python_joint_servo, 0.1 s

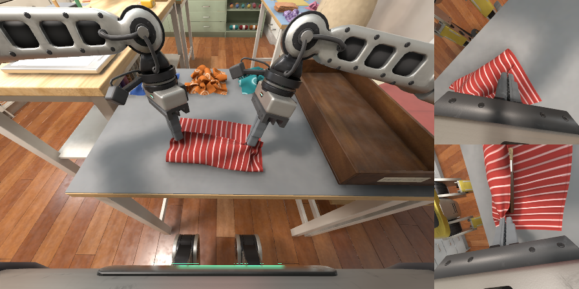R joints 85 40 -81 111 -72 88 -16, 349 -84 63, -26 25 -93, 96 -1 -27, 2. L joints 101 37 -98 108 -69 85 -162, 368 100 61, -21 -9 -97, 76 61 -22, 2. Torso joints 287. Base. Head 0 53. Camera 114 0 352, 61 0 -80, 0 -100 0
right.servo_j([1.488, 0.704, -1.415, 1.939, -1.253, 1.529, -0.285])
right.gripper.move(0.002)
left.servo_j([1.755, 0.637, -1.715, 1.885, -1.210, 1.478, -2.827])
left.gripper.move(0.002)
torso.move(0.287)
base.move(0.000, 0.000, 0.000)
head.move(0.001, 0.920)

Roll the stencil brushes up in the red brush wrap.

right.servo_j([1.467, 0.658, -1.427, 1.810, -1.210, 1.581, -0.367])
right.gripper.move(0.005)
left.servo_j([1.721, 0.622, -1.713, 1.798, -1.178, 1.493, -2.881])
left.gripper.move(0.006)
